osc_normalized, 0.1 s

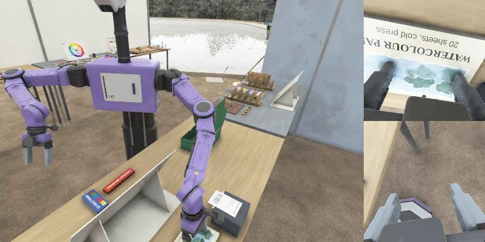R 438 -282 941, 34 0 -94, 1 -100 0, 76. L 627 400 808, 8 16 -98, -88 47 0, 90. Base. Camera 1046 360 1514, -87 -5 -48, -8 100 3

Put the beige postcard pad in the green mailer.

[0.000, 0.000, 0.000, 0.000, 0.000, 0.000, -0.62, -0.025, -0.032, -0.002, -0.013, 0.002, -0.002, -0.92, 0.000, 0.000, 0.000]
